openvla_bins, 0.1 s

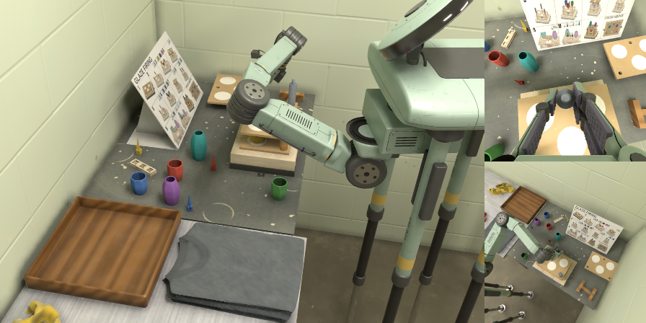R 37 -234 1918, -49 58 65, 35 -55 76, 26. Base. Camera 1158, 3 -81 -59

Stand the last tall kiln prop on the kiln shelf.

128 131 130 128 128 128 35 128 128 128
